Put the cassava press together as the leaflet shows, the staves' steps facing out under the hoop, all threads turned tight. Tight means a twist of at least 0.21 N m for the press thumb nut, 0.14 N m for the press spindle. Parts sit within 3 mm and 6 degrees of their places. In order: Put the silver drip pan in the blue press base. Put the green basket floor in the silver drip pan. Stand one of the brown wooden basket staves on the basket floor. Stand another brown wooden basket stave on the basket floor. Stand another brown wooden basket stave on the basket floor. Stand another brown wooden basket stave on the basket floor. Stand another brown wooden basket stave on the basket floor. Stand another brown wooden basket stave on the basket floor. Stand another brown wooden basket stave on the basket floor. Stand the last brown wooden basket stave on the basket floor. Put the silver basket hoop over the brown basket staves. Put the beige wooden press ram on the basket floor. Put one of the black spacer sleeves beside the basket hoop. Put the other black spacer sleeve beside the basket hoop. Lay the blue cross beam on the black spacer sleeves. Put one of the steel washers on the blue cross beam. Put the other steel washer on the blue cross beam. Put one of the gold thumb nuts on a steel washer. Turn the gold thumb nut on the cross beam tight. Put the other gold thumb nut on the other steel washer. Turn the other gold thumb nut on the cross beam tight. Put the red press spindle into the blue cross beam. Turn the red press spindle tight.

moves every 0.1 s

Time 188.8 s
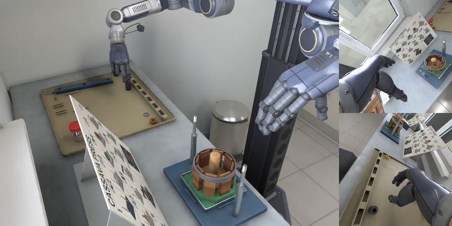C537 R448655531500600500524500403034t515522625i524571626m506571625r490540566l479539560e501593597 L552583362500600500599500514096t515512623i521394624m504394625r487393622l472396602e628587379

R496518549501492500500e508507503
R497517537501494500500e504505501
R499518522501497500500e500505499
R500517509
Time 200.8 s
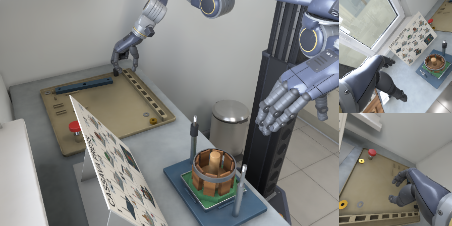C537 R453633509500600499401500489034t515522625i524572626m506571626r490540566l478539559e488567588 L552583362500600500599500514096t515512623i521394624m504394625r487393622l472396602e628587379

R474509557501520500500e529502523
R477513557501520500500e526506519
R479517556500520501500e523509515
R481520556500519501500e523511515
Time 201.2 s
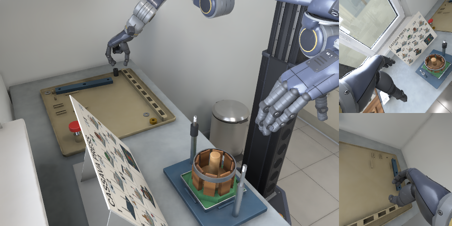C537 R442640534499600499402500520034t515522625i524572626m506571626r490540566l478539559e501569598 L552583362500600500599500514096t515512623i521394624m504394625r487393622l472396602e628587379

R483523556501519500500e518513511
R483524556501519500500e514514508
R483524555500519500500e512513507 L501498501
R484524555500518500500e509514505 L501490501e503487500
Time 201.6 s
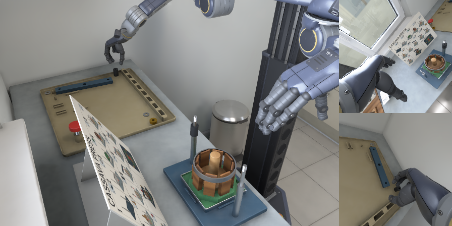C537 R434650558500600499412500547034t515522625i524572626m506571626r490540566l478539559e508575602 L552582362500600500599500514096t515512623i521394624m504394625r487393622l472396602e628586379

R484524553500518500500e505515503 L501480501e504476500
R487523546501516500500e501515501 L501467501e501467500
R490520536501512500500e499513499 L501459501e498462501
R494519520e498512499 L501464501e493469500
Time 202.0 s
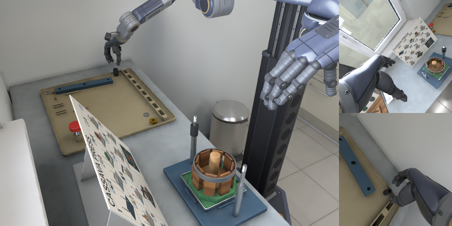C537 R429660575500600500423501563034t515522625i524572626m506571626r490540566l478539559e509581603 L552569362500600500599500514096t515512623i521394624m504394625r487393622l472396602e629573380

R498517507500502501500e497511498 L501475500e493480500
R501509500 L501487499
R501501499
hold
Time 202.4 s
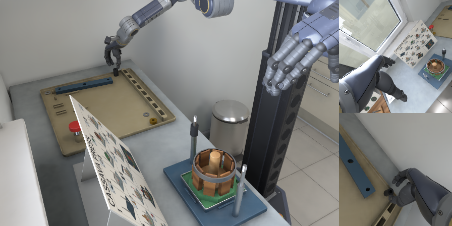C537 R428664577500600500424500565034t515522625i524572626m506571626r490540566l478539559e509584602 L552562362500600500599500514096t515512623i521394624m504394625r487393622l472396602e627567380

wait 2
L501500501
hold
R501500500
R502500499 L502500500
hold
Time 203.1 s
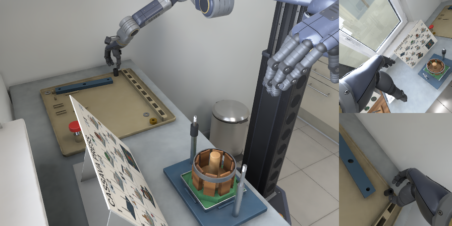C537 R428664577500600500424500565034t515522625i524572626m506571626r490540566l478539559e509584602 L552563362500600500599500514096t515512623i521394624m504394625r487393622l472396602e627568380

R501499500
L501500500
hold
R501503501
R502510501501500499500
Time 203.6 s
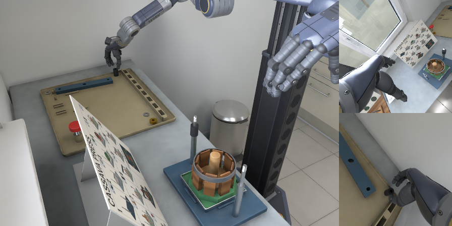C537 R428665577500600500424500565034t515522625i524572626m506571626r490540566l478539559e509585602 L552563362500600500599500514096t515512623i521394624m504394625r487393622l472396602e627568380

R503516501t500506500i499494500m500494500
R502517500500501500500
R501512500t500506500i500494500m500494500
R501505500t500506500i500494500m500494500
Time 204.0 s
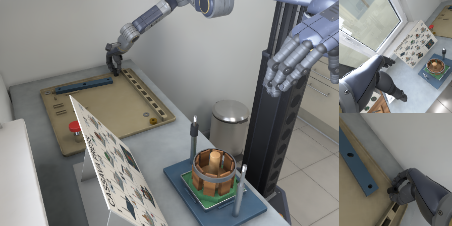C537 R429672577500600500424500565021t515528625i524565626m506564626r490540566l478539559e508589602 L552563362500600500599500514096t515512623i521394624m504394625r487393622l472396602e627568380

Rt500505500i500494500m500494500
Rt500505500i500493500m500494500
Rt501506498i500497498m500498498
R501500501t502515495i499494497m500495497r500500497l501500498
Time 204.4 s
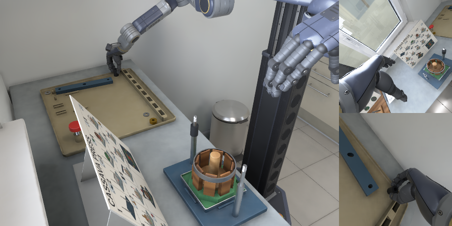C537 R429672577500600500424500565017t515530625i524562626m506561626r490540566l478539559e508589602 L552563362500600500599500514096t515512623i521394624m504394625r487393622l472396602e627568380

Rt503523492i498491496m500492495
Rt502522492i498489497m499490496r500500497l501501497
Ri498488496r500500497
R501495500r500500497l500500498
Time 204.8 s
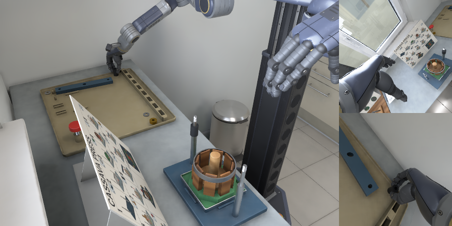C537 R429672577500600500424500565014t515533624i525562625m505561625r490540562l479540556e508589602 L552563362500600500599500514096t515512623i521394624m504394625r487393622l472396602e627568380

R501487499r500500497l500500498
R503482493500498500500m501489495r500500497l500500498e499487501
R505482481500496500500e495487499
R508484466500494500500r500501497l500501498e491491497
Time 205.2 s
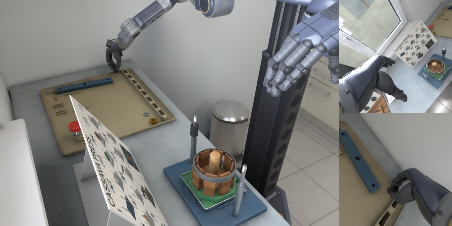C537 R430665571500600500422500562014t515533624i525561625m506561625r490540559l479540553e508585602 L552563362500600500599500514096t515512623i521394624m504394625r487393622l472396602e627568380

R511485453500492500500e486495494
R513487445500490500500e481498491
R514487443500489500500m499489495r499501499l500501499e478501488
R514487443500489500500e474500485
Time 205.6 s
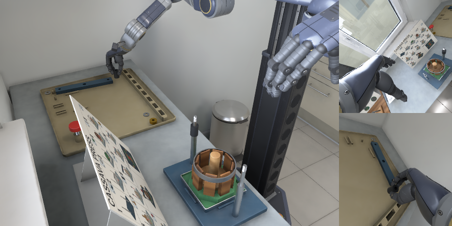C537 R436659547500600501413500550014t515533624i525561625m506561625r490541557l478541552e500584598 L552563362500600500599500514096t515512623i521394624m504394625r487393622l472396602e627568380

R514487443499490500500e470500480
R514487442499490499500r500501499e468501477
R514487442500489499500e466502472
R514487442500489500500e466502469
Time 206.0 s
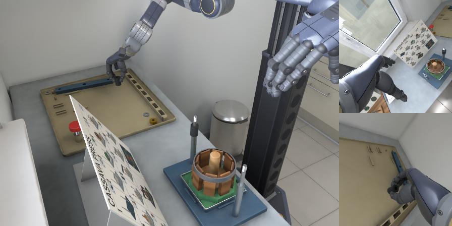C537 R442653521500600501406500535014t515533624i525561625m506561625r490542556l478542551e487584588 L552563362500600500599500514096t515512623i521394624m504394625r487393622l472396602e627568380

R514487443500489500500e467502465
R514487443500489500500e468501460
R514487442499490500500e470501456
R514487442499490500500e473500452
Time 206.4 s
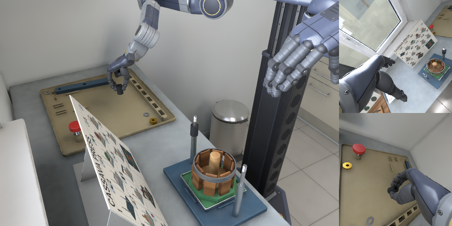C537 R448647495500600500402500519014t515533624i525561625m506561625r490542556l478542551e473585570 L552563362500600500599500514096t515512623i521394624m504394625r487393622l472396602e627568380

R514486443500489500500e477499450
R515486444500489500500e481497450
R517487444499489500500e486497448
R522486445499489500500e490497448
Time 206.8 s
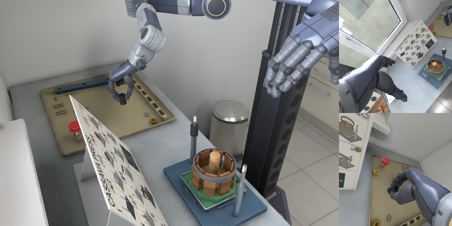C537 R455641470500600500400500503014t515533624i525561625m506561625r490542556l478542551e464584548 L552562361500600500599500514096t515512623i521394624m504394625r487393622l472396602e627568380

R527486448500489500500e494495447
R531487451500489500500e498497449
R534486453499489500500e502495450
R538487456499489500500e505494452
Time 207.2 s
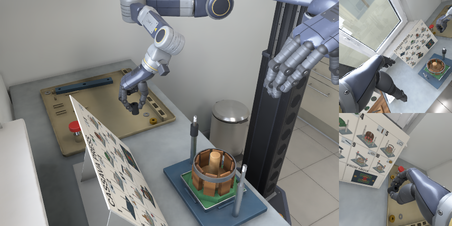C537 R469636447500600501401500486014t515533624i525561625m506561625r490542556l478542551e463581525 L552563361500600500599500514096t515512623i521394624m504394625r487393622l472396602e627568380

R540486458499490500500e509495451
R541486459499490500500e512495452
R542487459500489499500e516494454
R542487459500489499500e519496455
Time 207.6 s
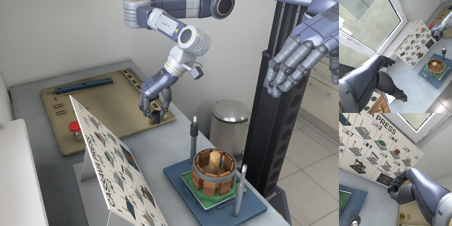C537 R488630428501600501405501470014t515533624i525561625m506561625r490542556l478542551e469578504 L552563361500600500599500514096t515512623i521394624m504394625r487393622l472396602e627568380

R542487459499489500500e523495456
R542486459499489500500e526493458
R542486460499490500500e529493460
R542487460499490500500e531494463
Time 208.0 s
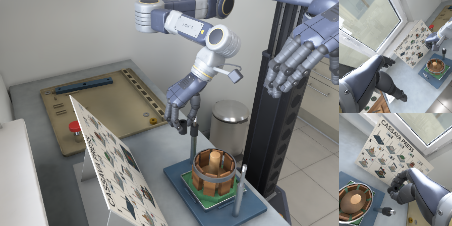C537 R507624410500600501410501456014t515533624i525561625m506561625r490542556l478542551e480576485 L552563361500600500599500514096t515512623i521394624m504394625r487393622l472396602e627568380

R541487459499489500500e534494465
R541486459499489500500e537495467
R542486459499489500500e540494470
R541486460499490500500e543495472
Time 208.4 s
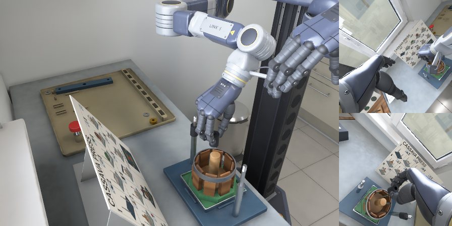C537 R526619391500600501419501441014t515533624i525561625m506561625r490542556l478542551e497573471 L552563361500600500599500514096t515512623i521394624m504394625r487393622l472396602e627568380

R539487462499490500500e544495476
R534490467499491500500t501519493i497488496r500501500
R526494475499493500500
R516501485499496500500
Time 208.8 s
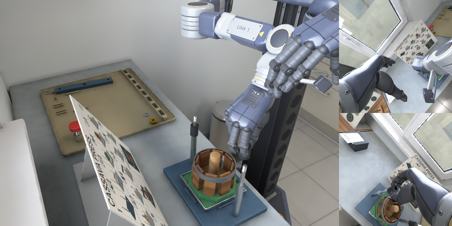C537 R540615377500600501427501432014t515533624i525561625m506561625r490543556l478542551e515571462 L552563361500600500599500514096t515512623i521394624m504394625r487393622l472396602e627567380

R506510494499498500500
R501512499
hold
R500501502499500500500
